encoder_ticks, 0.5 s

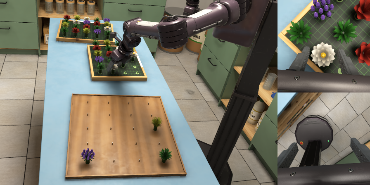R joints 148 26 -146 143 -39 16 -172, 307 -155 205, 0 0 -100, 0 -100 0, 110. L joints 68 63 -92 103 -46 -23 105, 527 268 59, 41 -10 -91, -24 -97 0, 58. Torso joints 850. Base. Camera -7 1368 780, 27 -77 -57, -90 -42 14
3732,2347,386,3675,1602,2228,90,110,2821,2770,1002,3216,1527,1789,3243,58,850,0,0,2048

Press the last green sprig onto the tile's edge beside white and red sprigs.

3736,2348,388,3677,1601,2231,92,110,2878,2913,1000,3343,1481,1823,3249,58,849,0,0,2048
